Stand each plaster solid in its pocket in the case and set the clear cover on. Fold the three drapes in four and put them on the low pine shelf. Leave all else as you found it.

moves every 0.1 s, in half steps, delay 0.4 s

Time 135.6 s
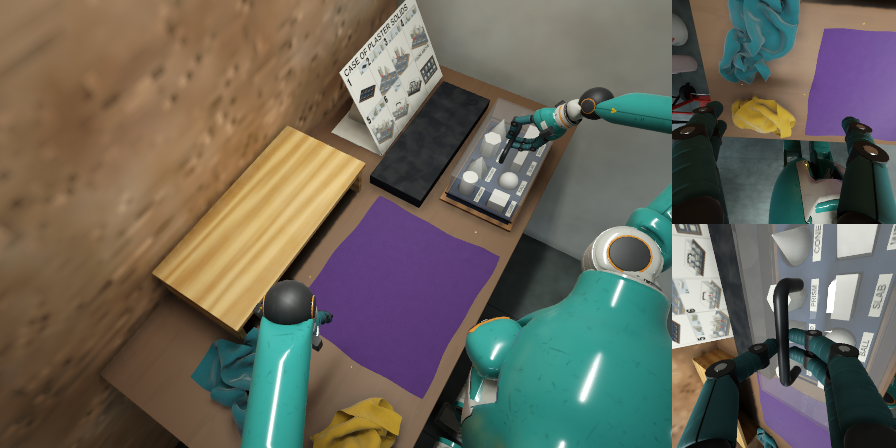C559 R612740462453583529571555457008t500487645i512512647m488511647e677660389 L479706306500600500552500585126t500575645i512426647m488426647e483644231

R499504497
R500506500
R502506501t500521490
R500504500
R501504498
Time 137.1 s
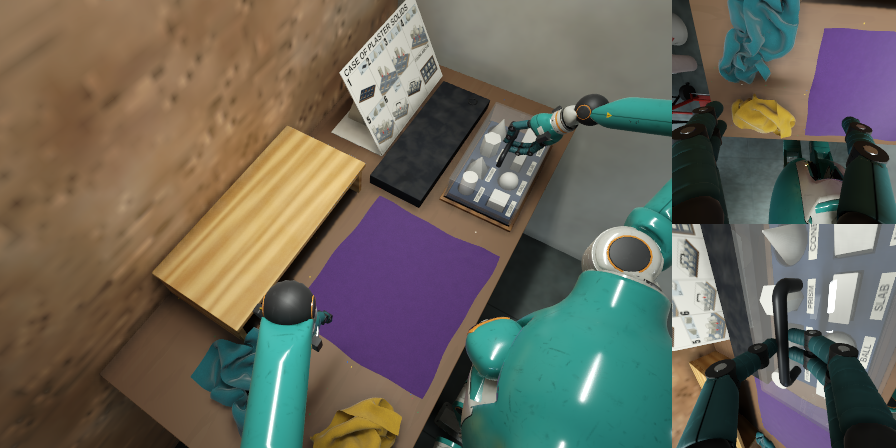C559 R612744463453583530571556456008t500486645i512511646m488511646e676660391 L479706306500600500552500585126t500575645i512426647m488426647e483644231

R501500498t500507497i500494497m500493497
Rt500499500i500501500m500501500
Rt500498500i500502500m500502500
Rt500497500i500503500m500503500
Rt500496500i500504500m500504500
Rt500489500i500512500m500512500
Rm500512500
Rt500494500i500509500
Rt500498500
hold
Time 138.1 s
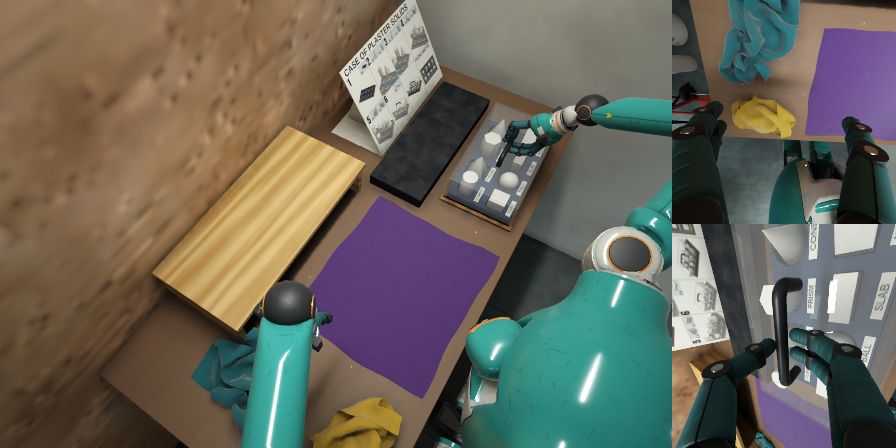C559 R612744462453583530571556456015t500482645i512515647m488514647e676660391 L479706306500600500552500585126t500575645i512426647m488426647e483644231

hold
R508484496t500497500i500503500m500503500 L501504498500494500500t500497500i500503500m500503500
R512466491499500497500t500496500i500504500m500504500 L499510497500486500500t500488500i500512500m500512500
R504448482498498495500 L498518495500480500500t500488500i500512500m500512500
R489438473494498492500 L498522495500474500500t500490500i500511500m500511500
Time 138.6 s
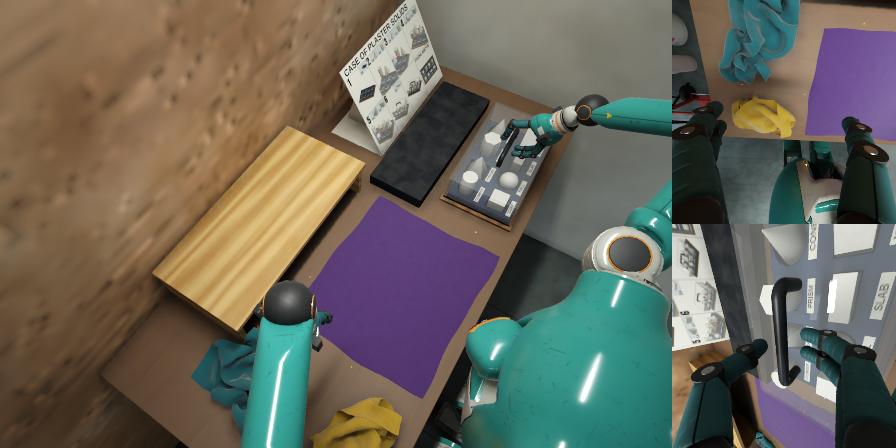C559 R612744462453583530571556456036t500473646i512526647m488526647e676660391 L479706306500600500552500585126t500575645i512426647m488426647e483644231

R463450466492500487500 L498524495500472500500t500493500i500511500m500511500
R439466461487500483500 L498524495500470500500t500494500i500511500m500511500
R429476462486500480500e466490537 L498526495500470500500t500494500i500511500m500511500
R427478461486500480500e464500542 L498524495500472500500t500494500i500511500m500511500
R428482457486500480500e458504547 L499522496500472500500t500493500i500511500m500511500
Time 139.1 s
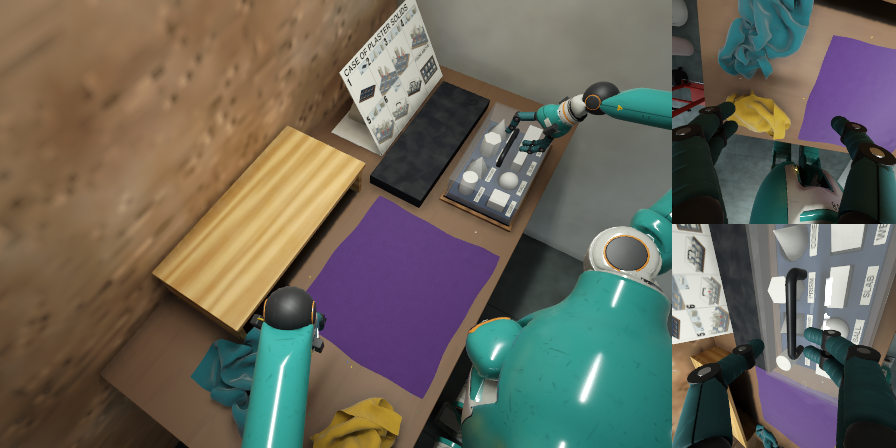C559 R612732458457586527573551455044t500469646i512530647m488530647e679656386 L479710305500600500537500593104t500562646i512440647m488440647e482645231

R431488454488500481500 L500524494500472500500t500492500i500511500m500511500
R433496451491500484500 L498524493500472500500t500491500i500511500m500511500
R436504447493500489500 L498524495500470500500t500491500i500505500m500505500
R438510442494500494500 L498524495500470500500t500491500i500505500m500505500
R443516439496500494500 L498524495500472500500t500491500
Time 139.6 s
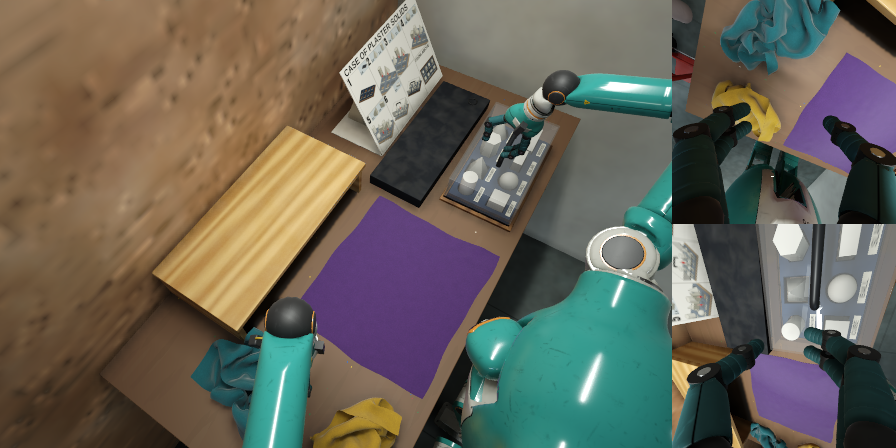C559 R593726446475595516581530450044t500469646i512530647m488530647e669653395 L478717304500600500510500600078t500552646i512457647m488457647e482646230

R448520439496500494500 L498524495502472501500t500499499
R446522438496500494500 L499524496502472501500t500491498i500509498m500509498e501500498
R446522438496500494500 L500524494500472500500t500498499i500502499m500502499
R445520440496498494500 L498522495500472500500t500490499i500506499m500506499
R447520441496498494500 L498524495500470500500t500499501i500496501m500496501
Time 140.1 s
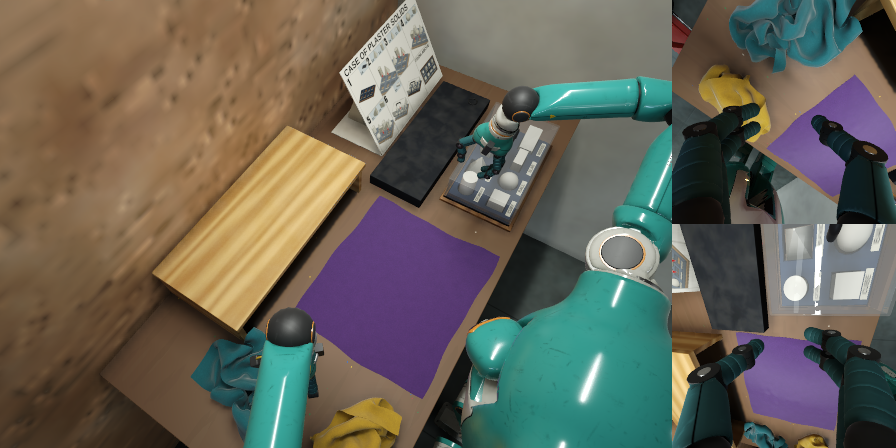C559 R576728431484598511583520448044t500469646i512530647m488530647e657656406 L478724302500600500482500598056t500539646i512466647m488466647e481648229

R445520440496500494500 L498524495500470500500
R446522438496500494500e427518525 L499524496500472500500
R446522438495500496500 L499524496500472500500
R447520441496500494500 L498524493500472500500
R447520441496500494500 L498522493500472500500
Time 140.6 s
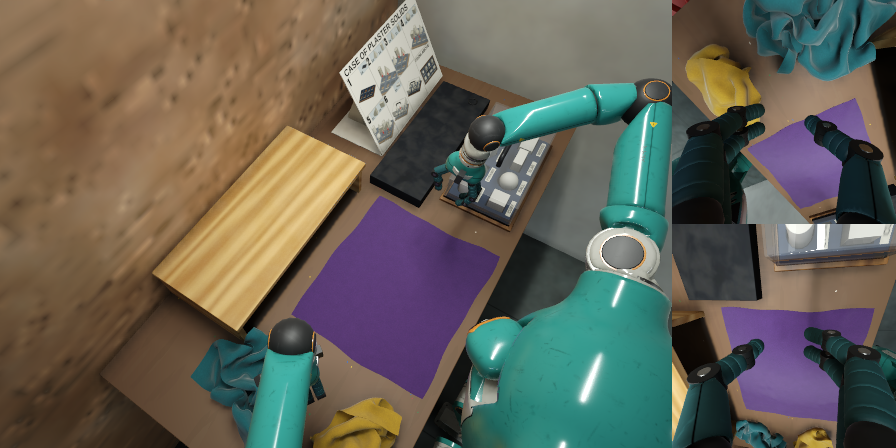C559 R560734414490599507584513448044t500469646i512530647m488530647e641662415 L477730301500600500455500589045t500532645i512470646m488470646e481649229

R446520438496500494500 L498524495501472498500
R445520440496500494500 L498524495501470498500e499502504
R447522441496500494500 L498524495500470500500
R449520441496500494500e419516490 L499522496500472500500
R457516453497500497500 L499518496500478500500
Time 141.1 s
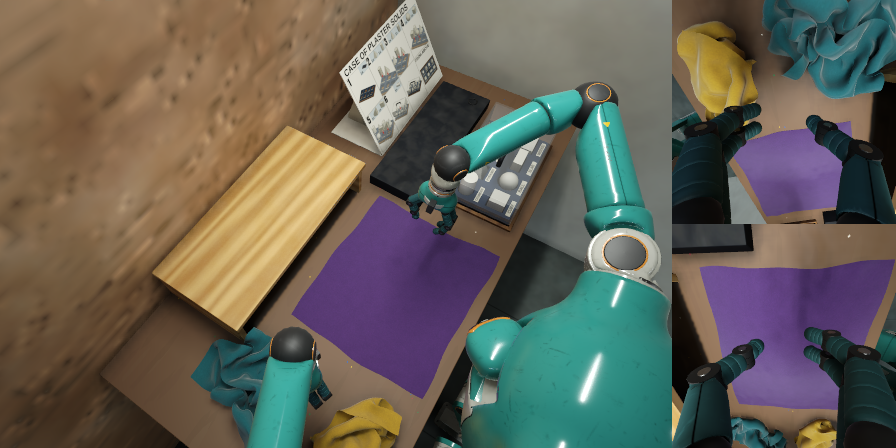C559 R545740397495600503585506447044t500469646i512530647m488530647e619668420 L477737299500600500433500574049t500534646i512467647m488467647e480652229

R470512466497500497500 L499514497502484501500
R485506482
hold
hold
hold
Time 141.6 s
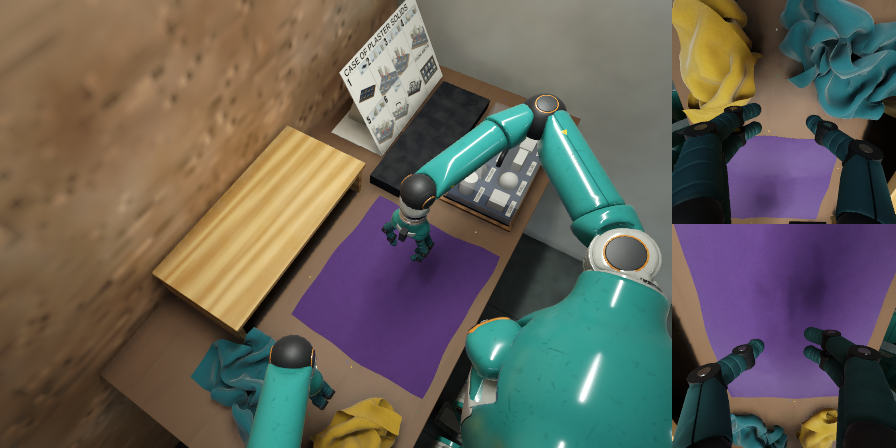C559 R532746382500600500585500447044t500469646i512530647m488530647e597674418 L476743298500600500417500555049t500534646i512467647m488467647e479653229

hold
B499497500
B499491500
B498484500
B496478500
B495474499
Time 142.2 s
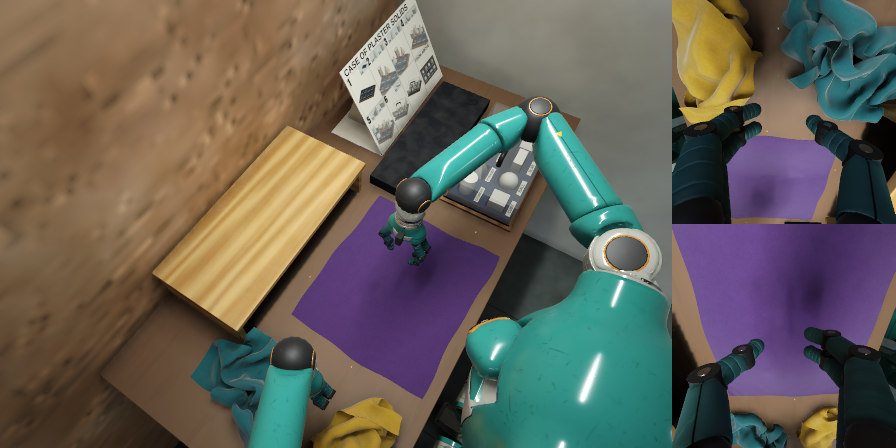C559 R531746381501600499585499447044t500469646i512530647m488530647e593675418 L477743298500600500415500553049t500534646i512467647m488467647e479653229

B495470499
B495468499
B495466500
B495466500
B494467500
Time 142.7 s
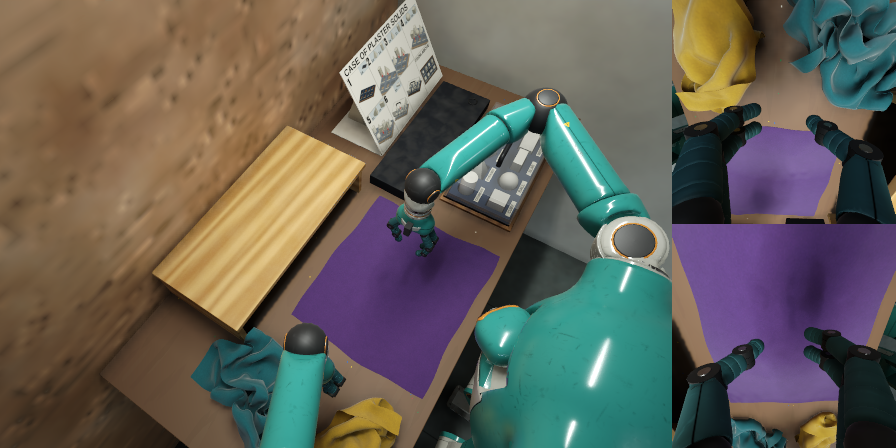C559 R537746388501600499585499447044t500469646i512530647m488530647e600675425 L483743305500600500416500554049t500534646i512467647m488467647e485653236

B495470499
B496474499
B496478500
B497483500
B498489500
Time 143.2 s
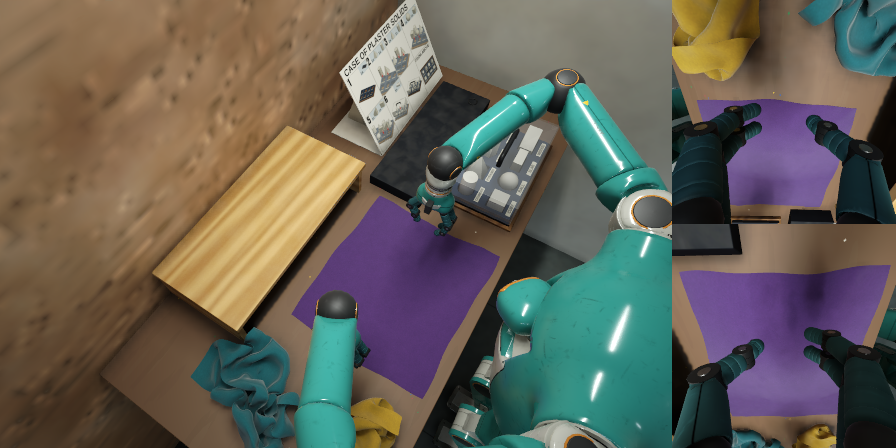C559 R549746402501600499585499447044t500469646i512530647m488530647e612675439 L495743320500600500416500554049t500534646i512467647m488467647e497653251

hold
hold
hold
hold
hold
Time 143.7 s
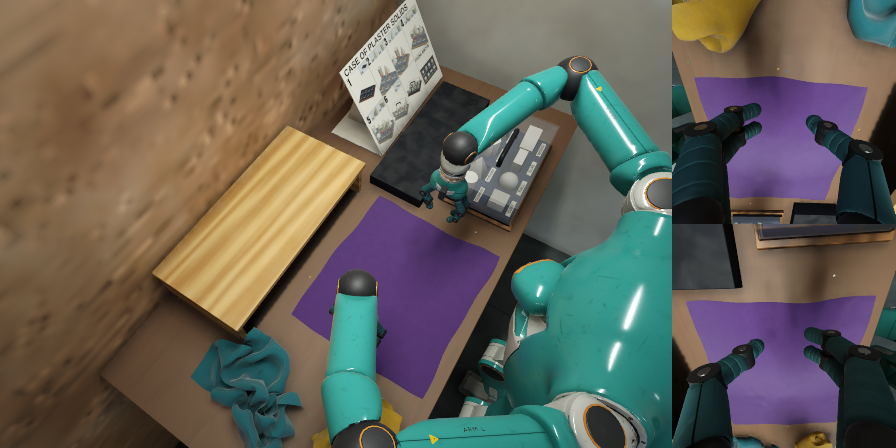C559 R557746411501600499585499447044t500469646i512530647m488530647e620675447 L503743328500600500416500554049t500534646i512467647m488467647e505653259

E501501
E516510
E544528
E578550
E604566
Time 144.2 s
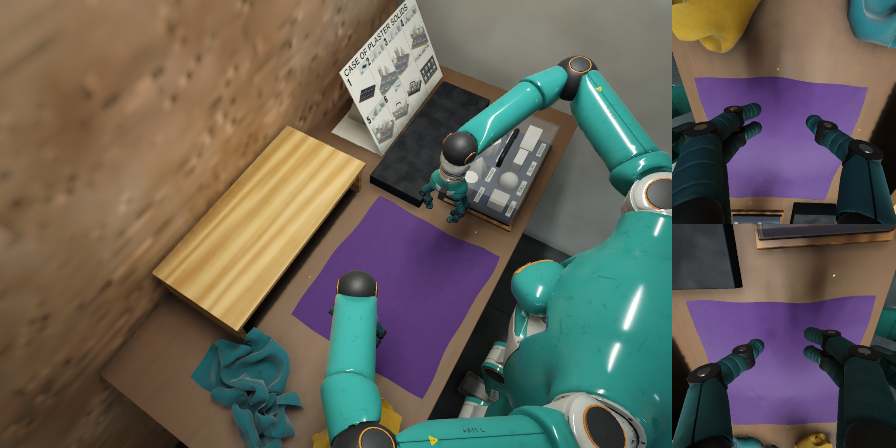C559 R557746411501600499585499447044t500469646i512530647m488530647e620675447 L503743328500600500416500554049t500534646i512467647m488467647e505653259

E613572
E603566
E576549
hold
hold
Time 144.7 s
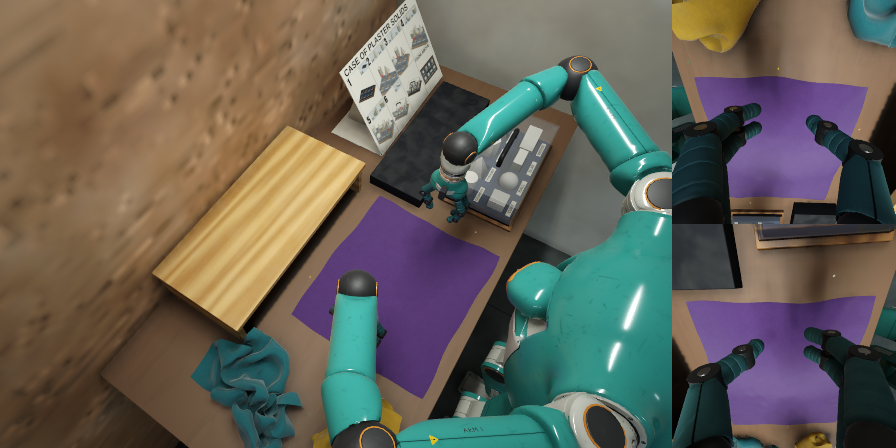C559 R557746411501600499585499447044t500469646i512530647m488530647e620675447 L503743328500600500416500554049t500534646i512467647m488467647e505653259

hold
hold
hold
hold
hold
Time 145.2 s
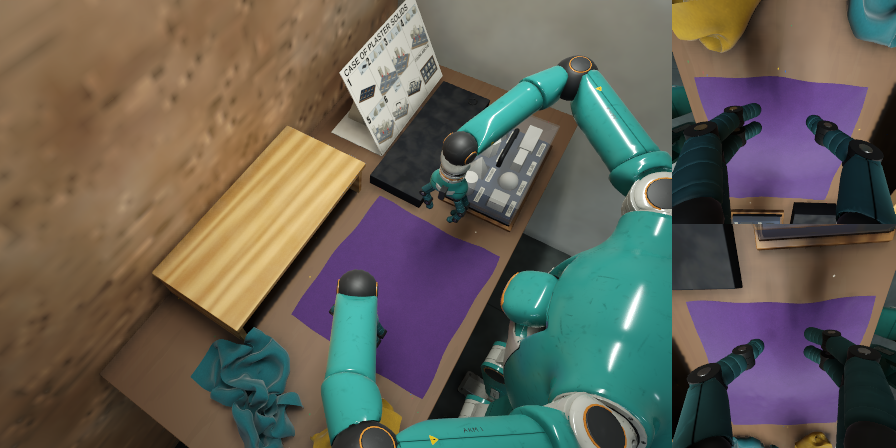C559 R557746411501600499585499447044t500469646i512530647m488530647e620675447 L503743328500600500416500554049t500534646i512467647m488467647e505653259

R500510500t500497500i500503500m500503500 L500512500
R498522501 L499526498
R498536501 L499542498
R498546501 L499552498
R498550501 L499558498
R498548501 L497556499
R498548501501500502500 L497556499
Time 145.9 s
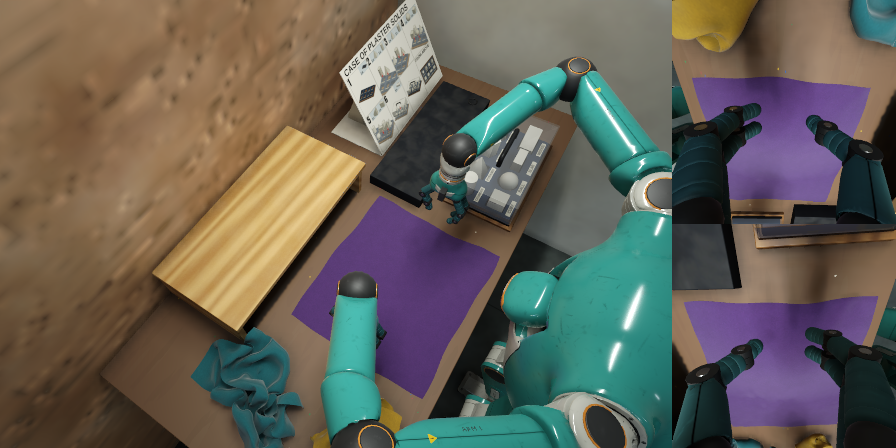C559 R557747411501600499585499447046t500468646i512531647m488531647e620676447 L503745328500600500416500554049t500534646i512467647m488467647e504655260

R498548501 L498558497498498501500
R497548502 L498556497e493526519
R497546502 L499554498e495524518
R498538501 L499544498
R498526501 L500530500
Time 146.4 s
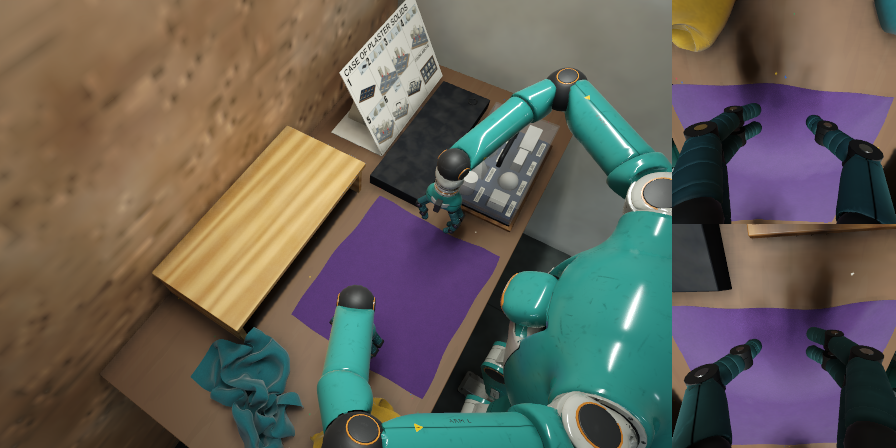C559 R557762411501600500585499447049t500466646i512533647m488533647e618683447 L502761327500600500416500554049t500534646i512467647m488467647e502663263

R500514500 L502518499
hold
hold
hold
hold
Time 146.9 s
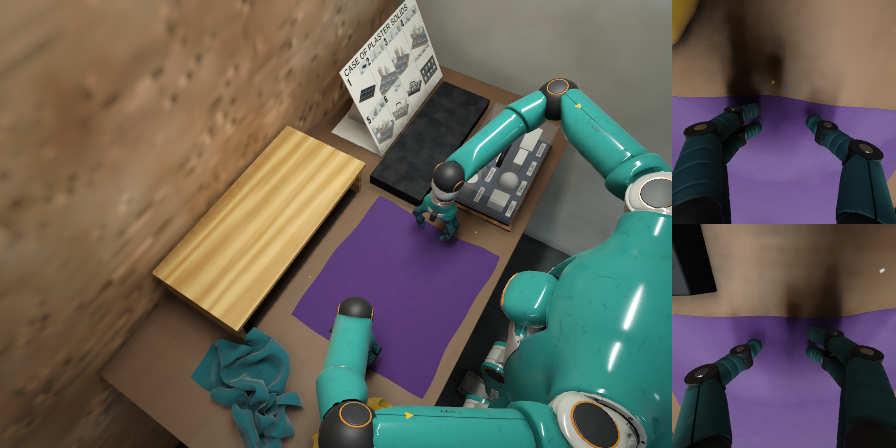C559 R556773412501600500585500447049t500466646i512533647m488533647e616689446 L502774327500600500415500553049t500534646i512467647m488467647e500670268

hold
R497500499
hold
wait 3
R500504500 L500504500
R500506500 L500506500
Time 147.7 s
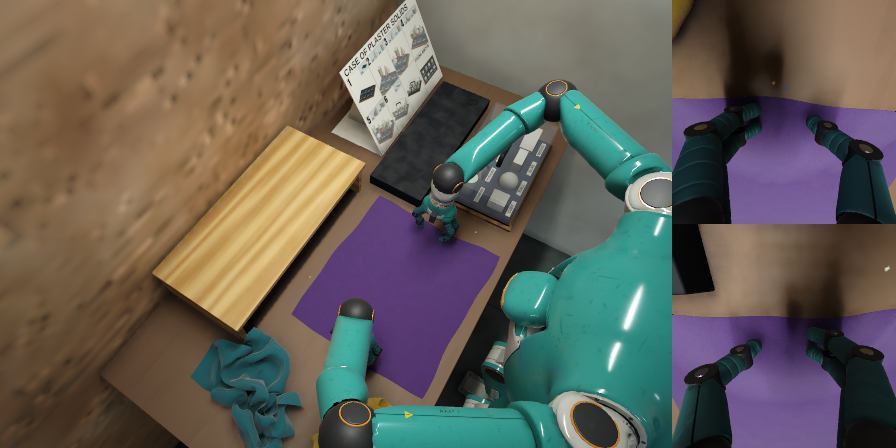C559 R556773412501600500585500447049t500466646i512533647m488533647e616690446 L502775327500600500415500553049t500534646i512467647m488467647e500670268

R500506500 L500506500
R500506500 L498506501
R500508500 L500508500
R500508500 L500506500
R500506500
R500508500 Lt500501500
hold
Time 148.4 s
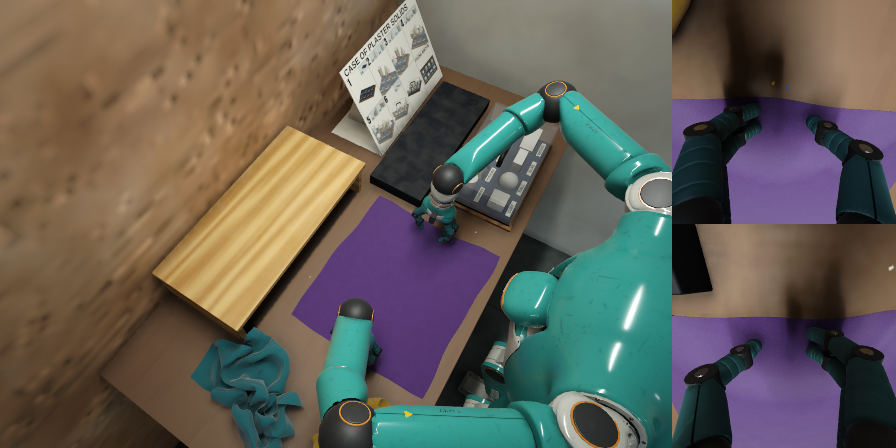C559 R556774412500600500585500447049t500466646i512533647m488533647e616691446 L502776327500600499415500553050t500534646i512467647m488467647e500671268

hold
R498506501t500505500i500496500m500495500 Lt500495500i500505500m500505500
R498504501
Rt500505500m500495500 Lt500495500
R501504502t500505500i500496501m500495500 L499504498t500495500i500505500m500505500
Rt500505500i500496501m500495500 Lt500495500i500505500m500505500
Rt500505500i500496500m500495500 Lt500495500m500505500
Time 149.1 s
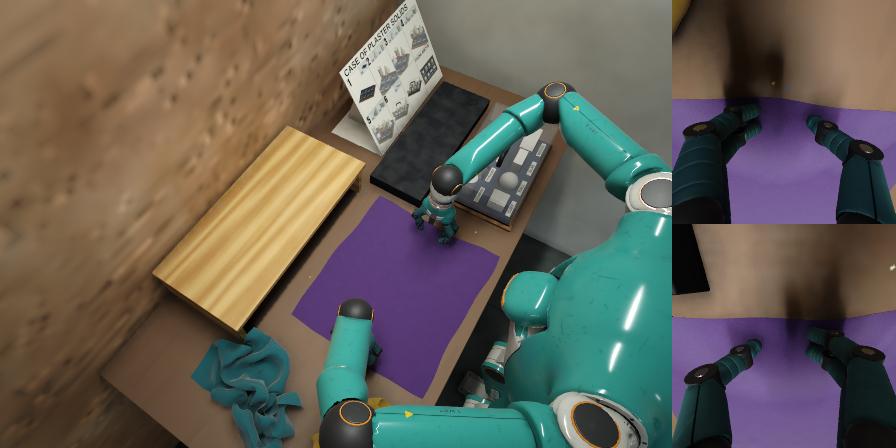C559 R556775412501600500585499447049t500467646i512533646m488532647e616691446 L502776327500600499415501553049t500533646i512467646m488467646e500671268

Rt500505500i500495500m500495500 Lt500495500i500504500m500505500
Rt500505500i500495500m500495500 Lt500495500i500504500m500505500
Rt500505500m500495500 Lt500495500i500504500m500505500
Rt500505500i500496500m500495500 L499506498t500495500i500504500m500505500
Rt500505500i500496500m500495500 Lt500495500i500504500m500505500
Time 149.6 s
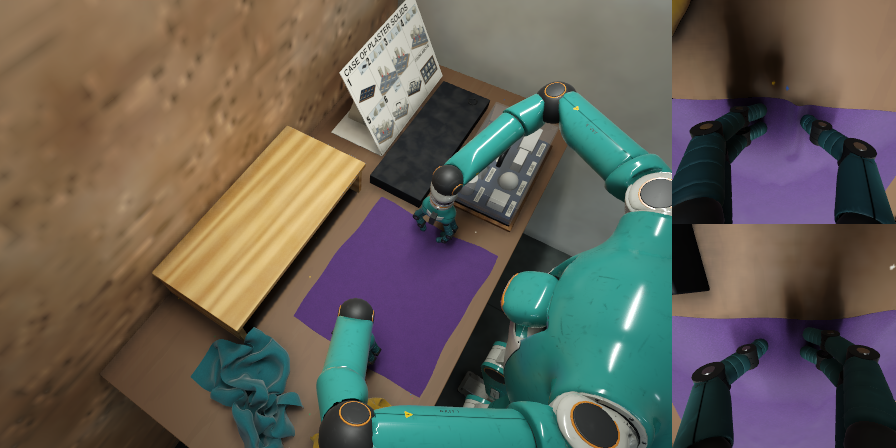C559 R556775411501600500585499447035t500474646i512528646m488525647e616691446 L502776327500600500415500553035t500527646i512474646m488474646e500671268

Rt500505500i500496500m500495500 Lt500495500i500504500m500505500
R500506500t500505500i500496501m500495500 Lt500495500i500504500m500505500
Rt500505500i500496501m500495500 Lt500495500i500504500m500504500
Rt500505500i500496500m500495500 Lt500495500i500504500m500504500
Rt500505500i500496500m500495500 Lt500496500i500504500m500504500
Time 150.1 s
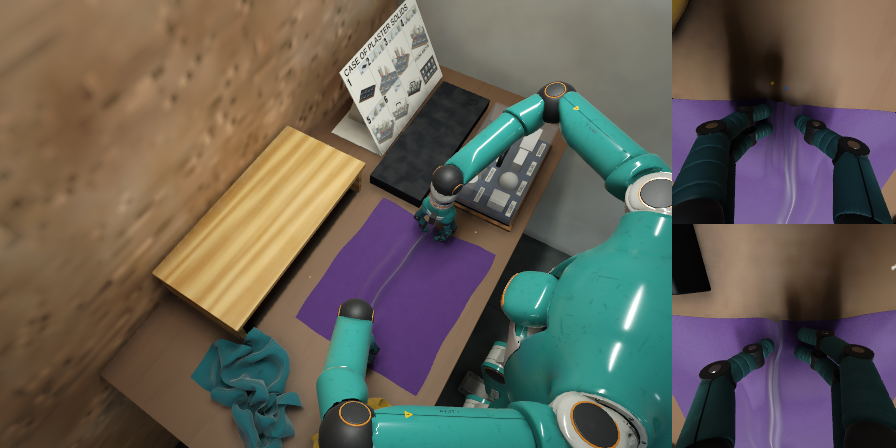C559 R556775412500600500585500447022t500481645i512522646m488519647e616691446 L502776327500600500415500553023t500520645i512479646m488480646e500671268

Rt500505500i500496500m500495500 L500508500t500496500i500504500m500504500
Rt500505500i500496500m500495500 Lt500496500m500504500
Rt500505500i500496500m500494500 L501506497i500503501m500504501
Rt500503500i500496501m500494500 Lt500498500i500504500m500504500
R503506501500500500500t500500499i500496500m500496499 L499506498t500501500i500504500m500505500
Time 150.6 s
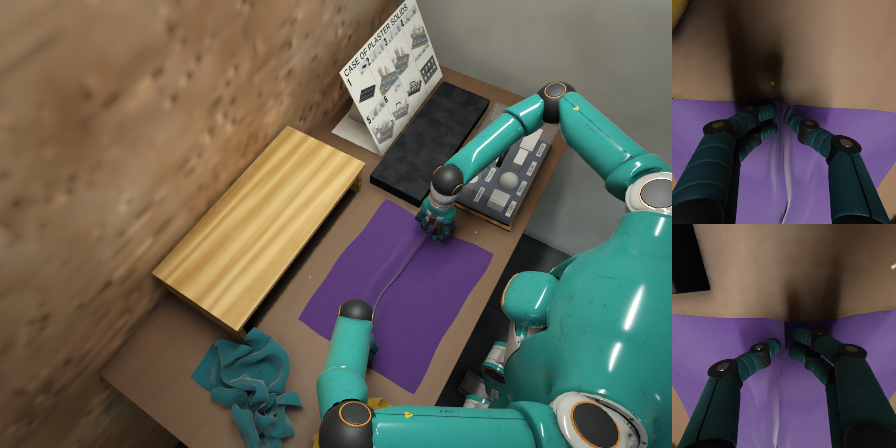C559 R556775411500600500585500447009t500488645i512517646m488512647e616691446 L502776327500600500415500553009t500512645i512485646m488486646e500671268

Rt500500499i500495500m500499499 Li500505500m500501500
R501506502i500494500
Li500505500m500499500
Ri500495500 Li500505500
Ri500494500 Li500505500
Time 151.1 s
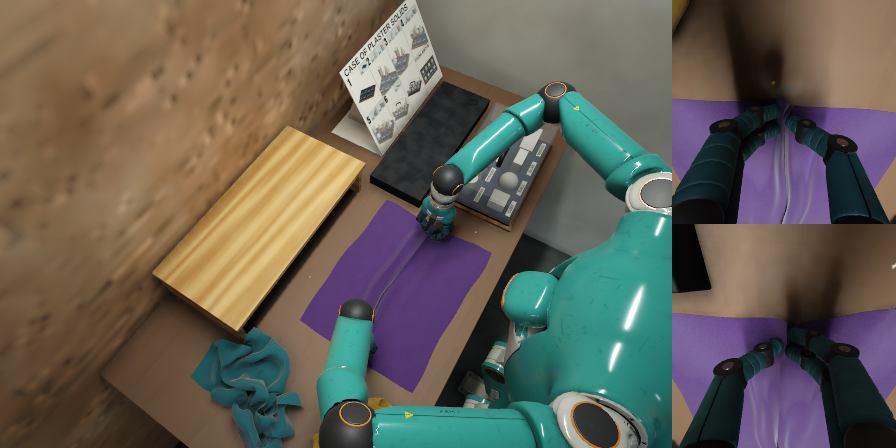C559 R556775411500600500585500447002t500490646i512512647m488508648e616691446 L502776327500600500415500553004t500510645i512489646m488490647e500671268

Ri500494500 Li500505500
Ri500497500 Lt500495498i500504498m500504498
Rt500511496i500493497m500492497 Lt500486494i500510495m500512496
Rt500520490i500486492m500485493 Lt500477488i500516491m500518492
Rt500526485i500481489m500480490 Lt500476487i500518490m500518491
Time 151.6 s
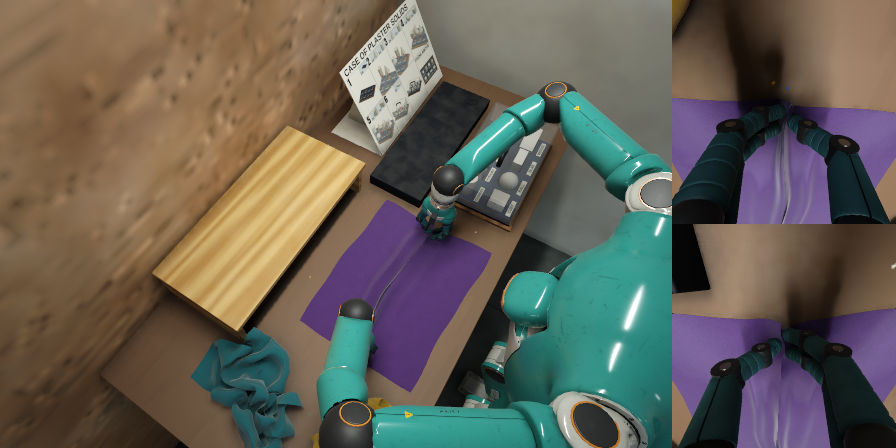C559 R556775411500600500585500447001t500489646i512506647m488509647e616691446 L502776327500600500415500553003t500512645i512494647m488490647e500671268

R502506503
hold
hold
hold
L499508498
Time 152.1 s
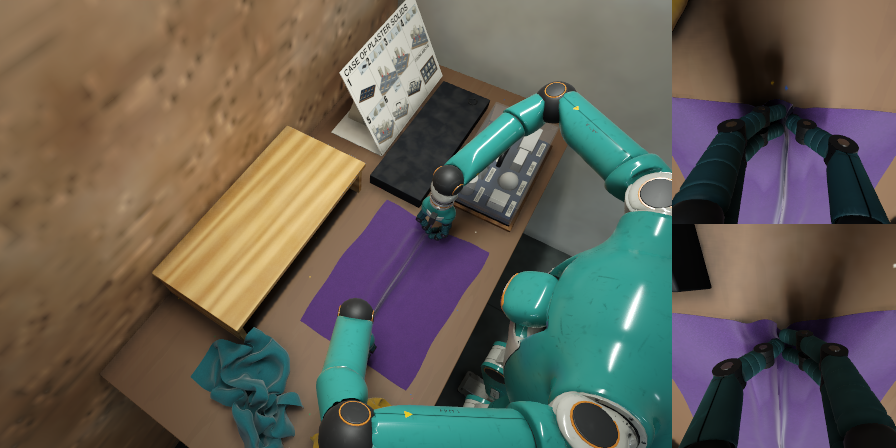C559 R555775411499600500585501447000t500492645i512503646m488504645e616691446 L502776327500600500415500553000t500510645i512495646m488493646e500671268

hold
L501506497
hold
R504508502
hold
hold
R504506502
L499508498
hold
L501506497
hold
R503508501
hold
R504506502
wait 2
R503500501 L499500498
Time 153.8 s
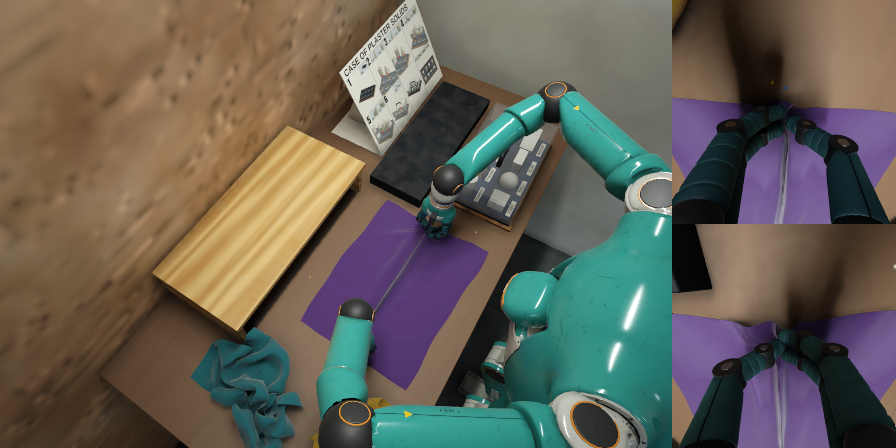C559 R555775411499600500585501447000t500493644i512502646m488503644e616691446 L502776327500600500415500553000t500510645i512495646m488493645e500671268

R504492502 L499492498
R502480503 L499482498
R501472502 L501472497m500516492
R501470502 L502470499
R501470502 L500470500
R501470502 L499472498
R501470502 L499472498
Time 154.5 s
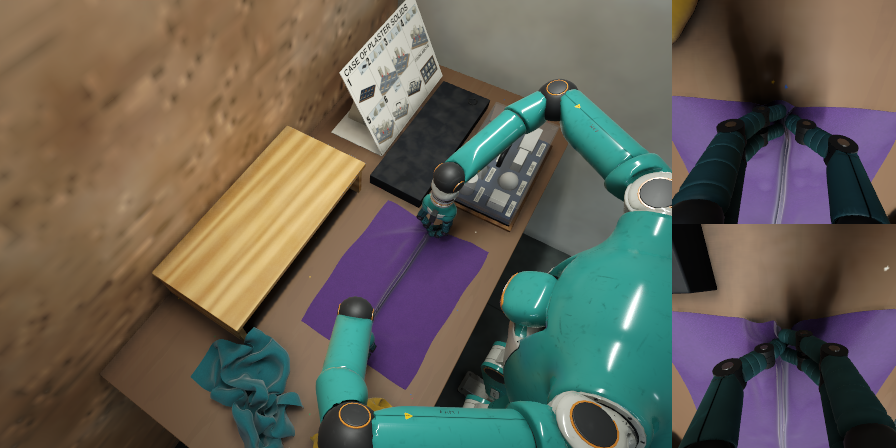C559 R555772412500600500585500447000t500493644i512502646m488503644e617690446 L502773327500600500415500553000t500510645i512495646m488494645e500670267

R503470501 L500472500
R501472502 L500472500500500500500
R501478502 L500478500
R500484500 L501484497
R500492500
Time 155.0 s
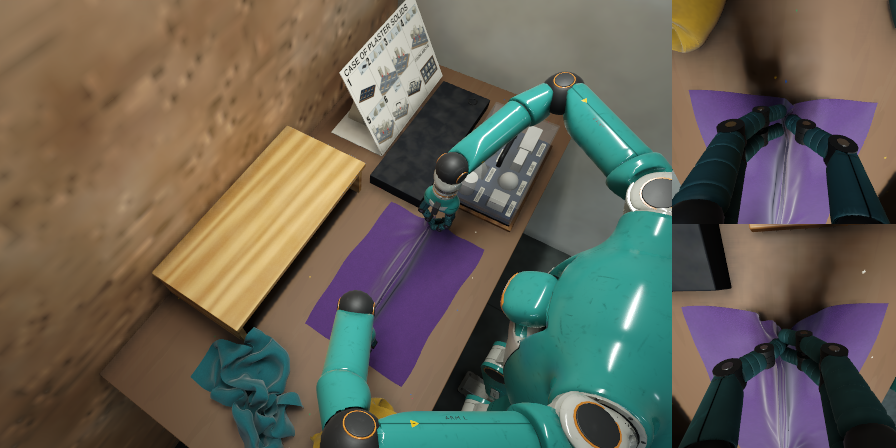C559 R556763412500600500585500447000t500493644i512502646m488503644e618685447 L502764327500600500415500553000t500509645i512495646m488494645e501665264

hold
hold
hold
hold
hold
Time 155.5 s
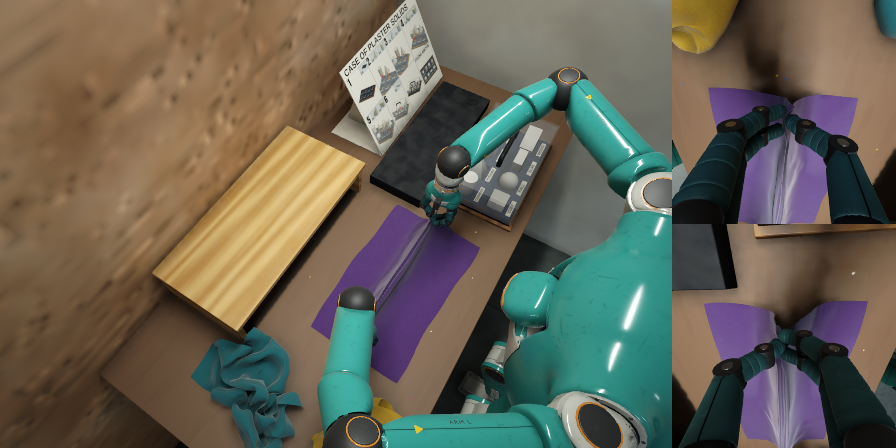C559 R556758412500600500585500447000t500493644i512502646m488503644e618682447 L502760327500600500415500553000t500509645i512495646m488494645e502662262

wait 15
R501490502 L500490500
R499478503 L500478500
R498466501 L500466500
R498458501 L500456500e508474490
R498452501 L498452501e509470492
R497452502 L498452501
R497454502 L499452503
R492452505502500499500 L498452504
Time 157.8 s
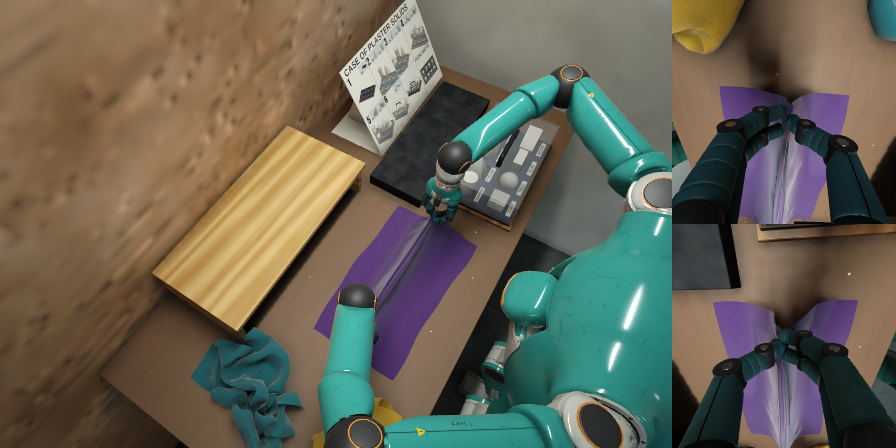C559 R555754412500600500585500447000t500493644i512502646m488503644e619680447 L502755327500600500415500553000t500509645i512495646m488494645e503660261

R486454509 L490456506
R480460510e491476494 L481458512
R473466517502502503500 L473466517502500503500
R468472520504502507500 L469472522504500507500
R464482522504500507500 L466480521503500505500
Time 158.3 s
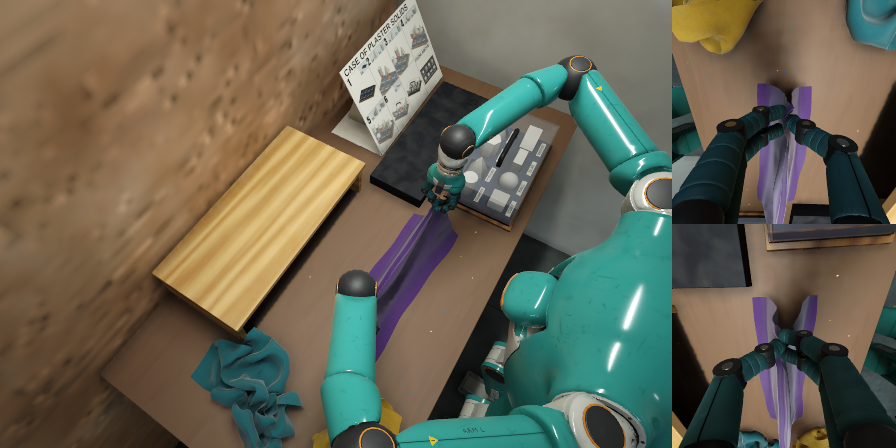C559 R554740412500600500585500447000t500493644i512502646m488503644e619674447 L502742328500600500415500553000t500509645i512495646m488494645e505653259

R461486524503500505500 L463484523503500505500
R459488526503500505500 L461488524504500507500
R459488526504500507500 L459488526504500507500
R460488523504500507500 L461488524504500507500
R461488524504500507500 L461488524503500505500
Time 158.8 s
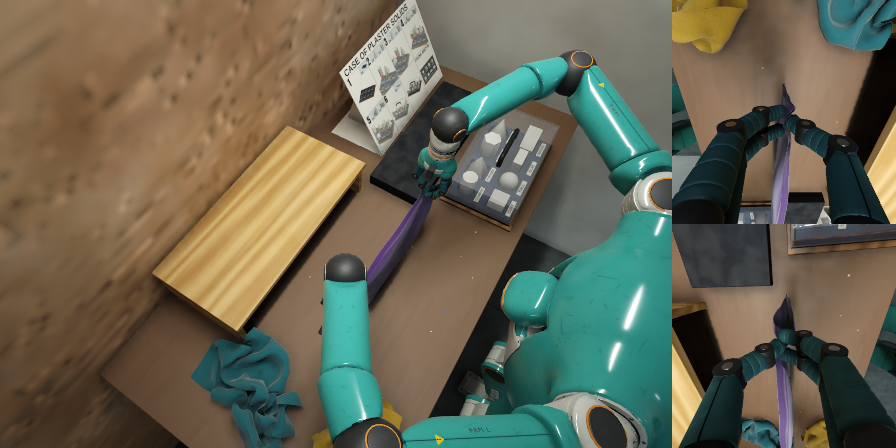C559 R547731417496600502584504447000t500493644i512502646m488503644e616670446 L494733332497600502415496553000t500509644i512495646m488494645e506651260

R461488524504500507500 L461488524503500505500
R461488524504500507500 L461488524504500507500
R459488526503500505500 L460490523504500507500e500498519
R461488524503500505500 L462488522504500507500
R470490519503500505500 L470490519
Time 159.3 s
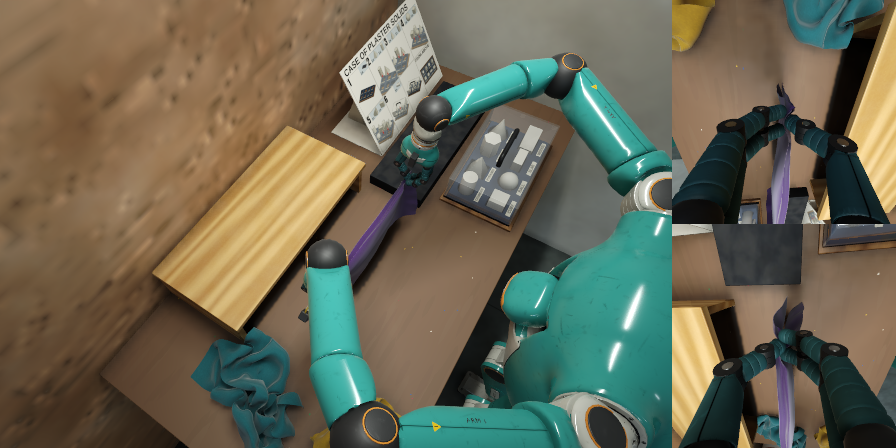C559 R535728424491599505584510447000t500494644i512502646m488503644e611670443 L483730339491599505416490553000t500509644i512495646m488494645e505652266

R480492513503500505500 L478492514502498503500
R490498506 L490498506
R497500502
hold
hold
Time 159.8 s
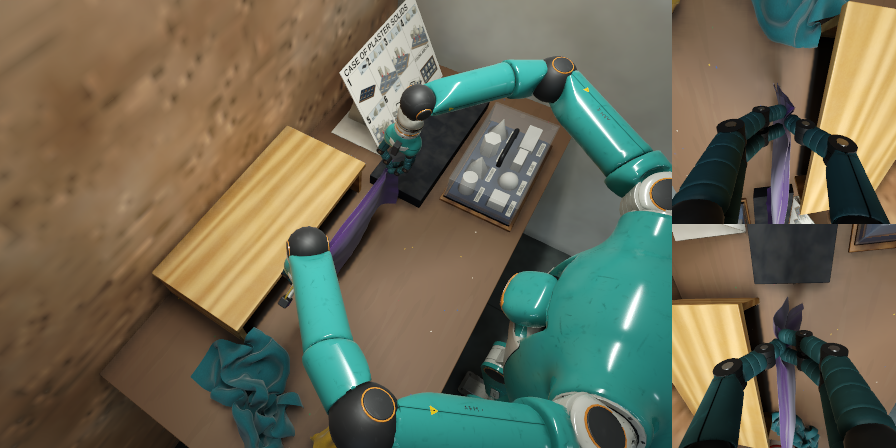C559 R525725430487599508584516447000t500494644i512502646m488502644e606670441 L473727346486599508417484553000t500509644i512495646m488495645e505652271

hold
hold
hold
hold
hold
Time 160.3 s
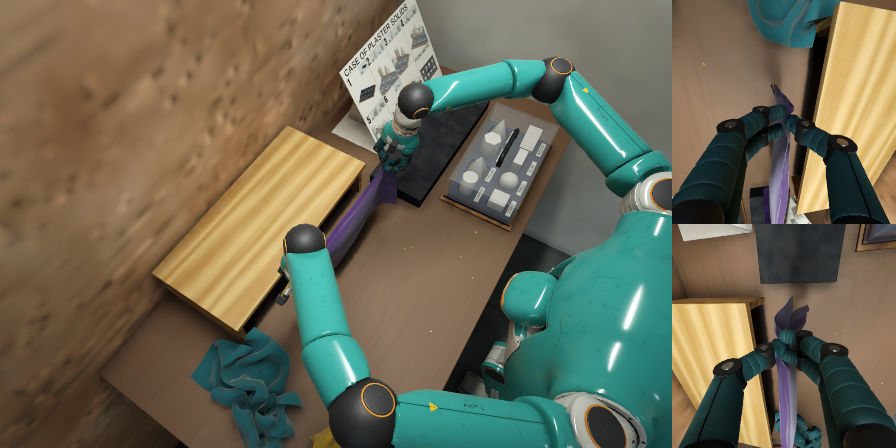C559 R524725431485599509583517448000t500494644i512502646m488502644e605670441 L472726347485599509416483552000t500509644i512495646m488495645e505652272

hold
hold
hold
hold
hold
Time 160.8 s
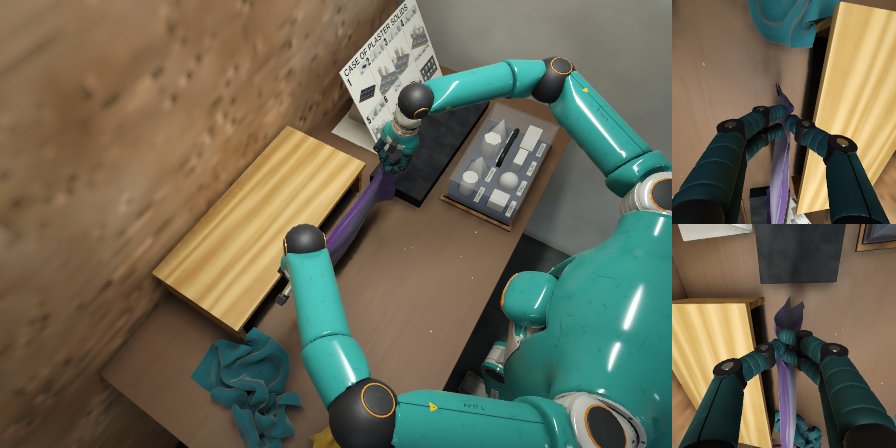C559 R524725431485598509583517448000t500494644i512502646m488502644e605670441 L472726347485599509416483552000t500509644i512495646m488495645e505652272

hold
hold
hold
hold
hold
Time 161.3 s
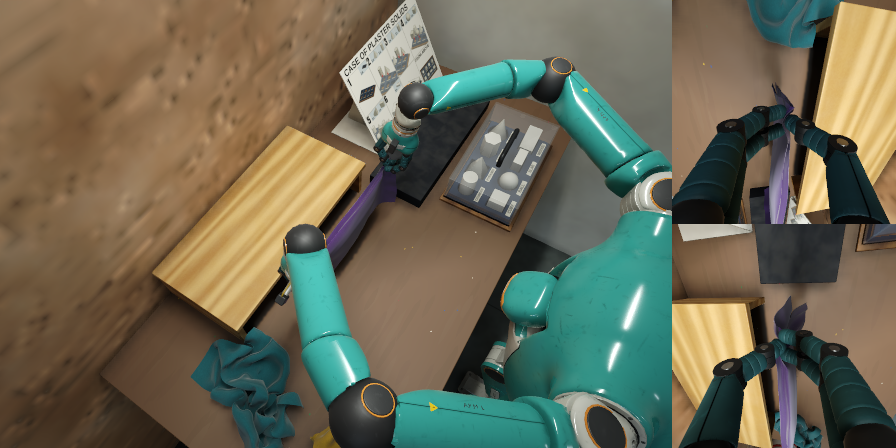C559 R524725431485599509583517447000t500494644i512502646m488502644e605670441 L472726347485599509416483552000t500509644i512495646m488495645e505652272

hold
hold
hold
hold
R502508499 L500506500
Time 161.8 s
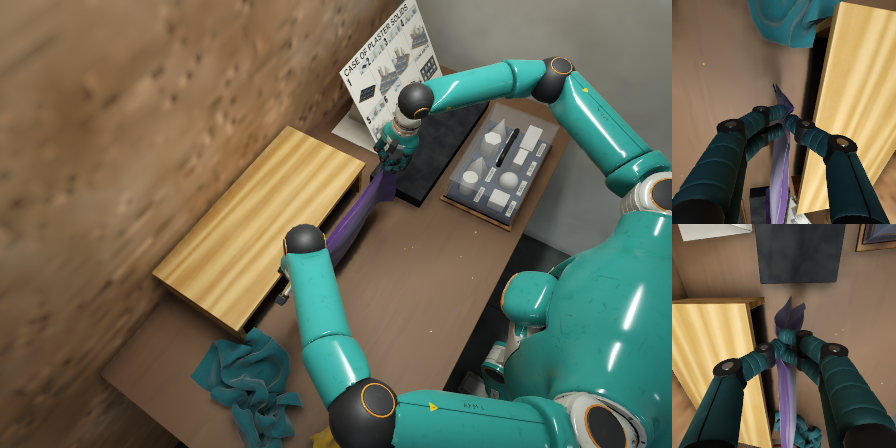C559 R524725431485599509583517447000t500494644i512502646m488502644e605670441 L472726347485599509416483552000t500509644i512495646m488495645e505652272

R503516498 L503516498
R507526496 L507526496502502499500
R512530493 L512530493503502501500
R520528487501500502500 L519528488502500503500
R525524484502500503500 L524524485502500503500
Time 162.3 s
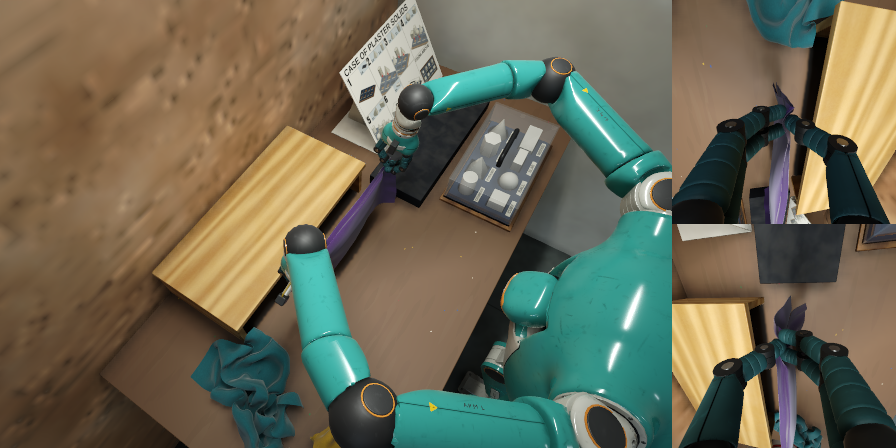C559 R524726431485599509583517447000t500494644i512502646m488502644e605670441 L472727347485599509416483552000t500509644i512495646m488495645e504652272

R529520482502500503500 L527520483502500503500
R529520482502500503500 L527522483502500503500
R527522483502500503500e522498509 L527522483502500503500
R525524484502500503500 L525524484502500503500
R525524484503500505500 L525526484503500505500
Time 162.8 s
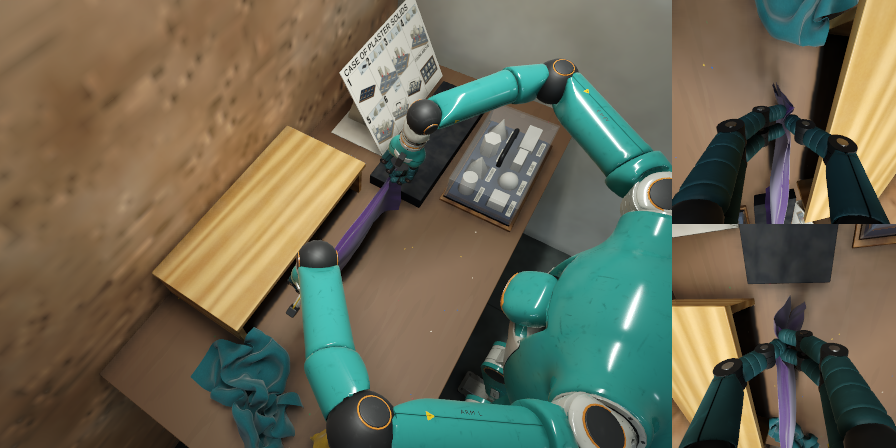C559 R529733428484598510583519448000t500494644i512502646m488502644e609673443 L477735344484598511417480552000t500509644i512495646m488495645e504654268

R526528486503500505500 L523528483503500505500
R524528485501500506500 L524526485503500505500e503498489
R524526485501500506500 L524528485503500505500
R524526485503500505500 L522526486503500505500
R525528484502500503500 L523530483503498505500
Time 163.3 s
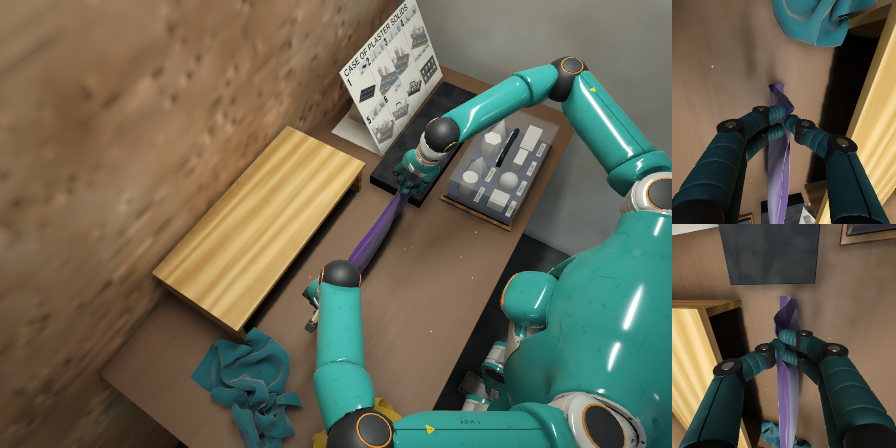C559 R536740423480597514582525448000t500494644i512502646m488502644e614674445 L484741339480597513418476552000t500509644i512495646m488495645e504655263

R524526485502500503500 L524526485503498505500
R524526485503500505500 L524526485503500505500
R525528484501500506500 L524528485503500505500
R524528485501500506500 L524528485504500507500
R524526485503500505500 L523528483504500507500
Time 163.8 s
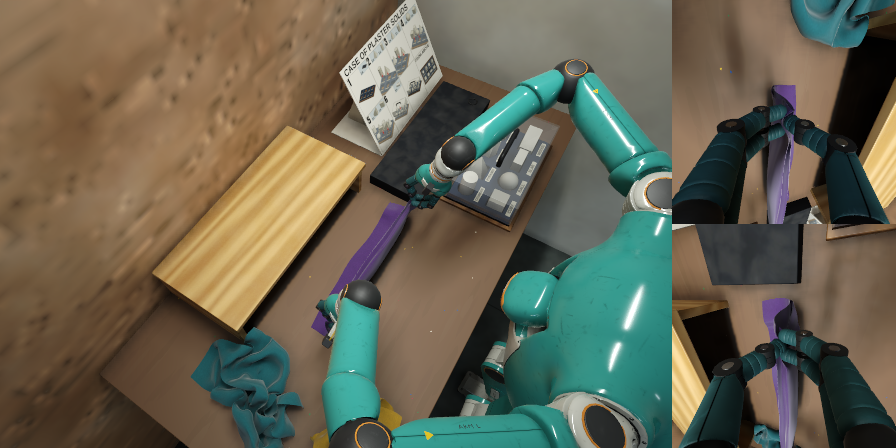C559 R542747419475595516581530449000t500494644i512503646m488502644e619677447 L490749335475595516419470551000t500508644i512495646m488495645e504656260

R524526485503500505500 L521526484503500505500
R524526485503500505500 L521526484503500505500
R524528485503500505500 L524528485503500505500e494518499
R524528485503500505500e506516501 L524528485503500505500e496518500
R524526485503500505500e506514501 L522528486503500505500
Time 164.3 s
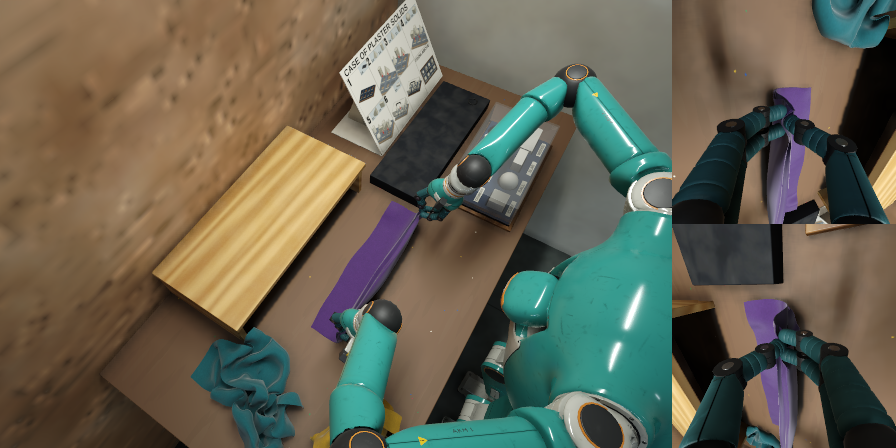C559 R549755415470593519579536450000t500494644i512503646m488502644e623681448 L497756331469593520421464550000t500508644i512495646m488495645e503660258

R524524485503500505500 L522526486504500507500
R527528483503502505500 L525530484503500505500
R525524484503500508500 L525524484503500505500
R525524484503500508500 L525524484504500507500
R525526484503500505500 L525526484504500507500
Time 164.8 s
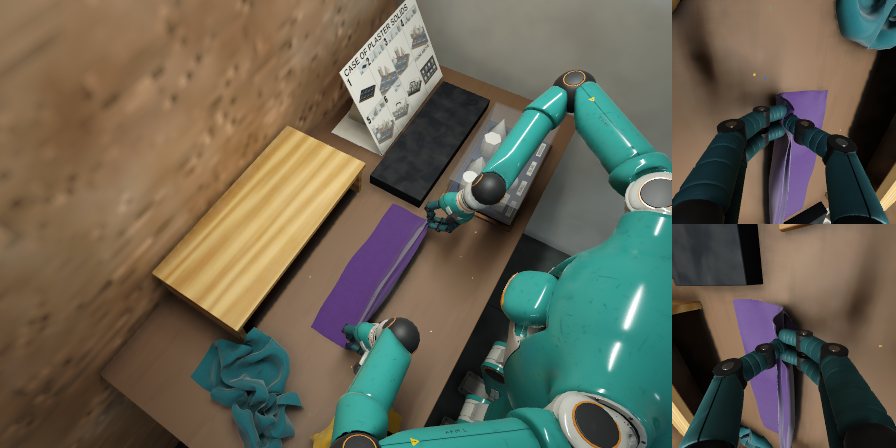C559 R555762411465591522577542452000t500494644i512503646m488502644e625686449 L503764327465591523423458548000t500508644i512495646m488495645e502665257

R525524484503500505500 L524524482503500505500
R520518487503500505500 L519518486503500505500e498522504
R514512491502500503500 L514514491e499516506
R508508495 L507508496499500503500
R502502499
